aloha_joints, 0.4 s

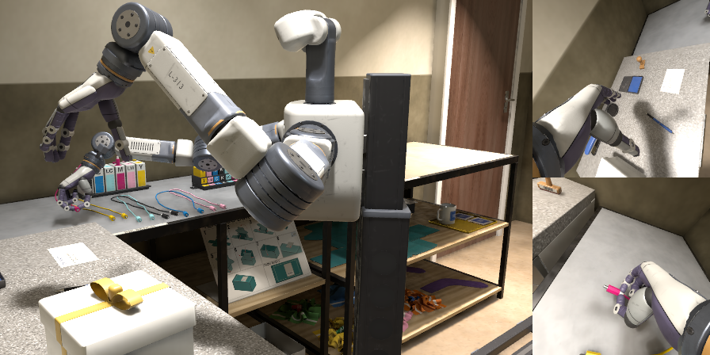R joints 73 11 -44 34 73 -67 -17, 757 -93 37, -17 27 -95, 84 54 0, 0, tips 17 36 106, 19 54 107, 7 44 65, -10 41 58, -21 39 53. L joints 98 88 -53 108 91 -98 20, 420 460 315, 0 0 -100, -100 0 0, 96, tips 15 12 123, 21 -106 124, 4 -106 125, -13 -107 122, -28 -104 102. Torso joints 576. Base. Camera 38 1239 458, 11 -97 -22, -99 -12 0
[1.705, 1.531, -0.928, 1.883, 1.592, -1.702, 0.348, 1.00, 0.015, 0.012, 0.123, 0.021, -0.106, 0.124, 0.004, -0.106, 0.125, -0.013, -0.107, 0.122, -0.028, -0.104, 0.102, 1.272, 0.187, -0.774, 0.601, 1.281, -1.171, -0.289, 0.00, 0.017, 0.036, 0.106, 0.019, 0.054, 0.107, 0.007, 0.044, 0.065, -0.010, 0.041, 0.058, -0.021, 0.039, 0.053, 0.576, 0.000, 0.000, 0.000]

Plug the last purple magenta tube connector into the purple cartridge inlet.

[1.705, 1.531, -0.928, 1.884, 1.592, -1.702, 0.349, 1.00, 0.015, 0.012, 0.123, 0.021, -0.106, 0.124, 0.004, -0.106, 0.125, -0.013, -0.107, 0.122, -0.028, -0.104, 0.102, 1.248, 0.309, -0.836, 0.880, 1.203, -1.210, -0.133, 0.00, 0.018, 0.040, 0.105, 0.020, 0.050, 0.105, 0.007, 0.045, 0.064, -0.010, 0.042, 0.057, -0.021, 0.040, 0.052, 0.577, 0.000, 0.000, 0.000]
